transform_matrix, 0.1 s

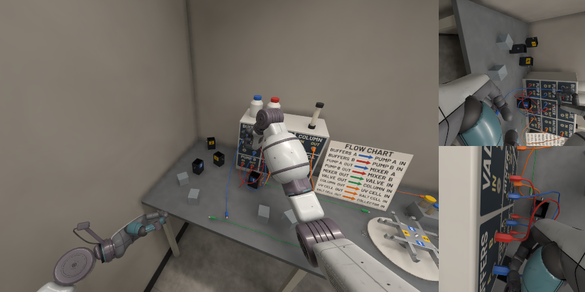R 879 -181 1067, 77 51 -38, -27 -27 -92, 0, tips 25 48 134, 28 64 135, 9 56 80. L 475 158 1005, 12 -97 19, -78 3 62, 7, tips 24 -39 134, 27 -78 135, 8 -54 93. Base. Camera 147 -3 1537, 82 -6 -57, -7 -100 0
right matrix: 0.577 -0.270 0.771 0.879 -0.814 -0.274 0.513 -0.181 0.073 -0.923 -0.377 1.067; gripper: 0.000; thumb: 0.025 0.048 0.134; index: 0.028 0.064 0.135; middle: 0.009 0.056 0.080
left matrix: 0.611 -0.783 0.120 0.475 0.224 0.025 -0.974 0.158 0.759 0.622 0.191 1.005; gripper: 0.007; thumb: 0.024 -0.039 0.134; index: 0.027 -0.078 0.135; middle: 0.008 -0.054 0.093
base: 0.000 0.000 0.000

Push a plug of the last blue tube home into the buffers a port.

right matrix: 0.577 -0.271 0.771 0.888 -0.814 -0.274 0.512 -0.190 0.072 -0.923 -0.378 1.066; thumb: 0.027 0.068 0.122; index: 0.032 0.046 0.123; middle: 0.009 0.055 0.080
left matrix: 0.613 -0.781 0.121 0.478 0.222 0.024 -0.975 0.156 0.758 0.625 0.188 1.003; thumb: 0.025 -0.038 0.133; index: 0.027 -0.077 0.136; middle: 0.008 -0.055 0.093
